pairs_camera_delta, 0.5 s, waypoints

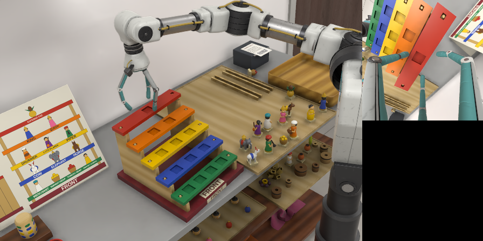R -128 -59 1448, 10 81 57, -73 -33 60, 87, tips 0 -50 199, 43 25 200, -43 25 199. Base. Camera 1028, -9 -81 -57

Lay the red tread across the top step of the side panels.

position x=+78 y=-22 z=+19 rotation rx=-1.9 ry=-1.4 rz=+2.3 grip=-1 thumb thumb_x=+0 thumb_y=-1 thumb_z=+0 index index_x=+0 index_y=+0 index_z=+0 middle middle_x=+0 middle_y=+0 middle_z=+0 | base forward=+0 left=+0 turn_left=+0.0
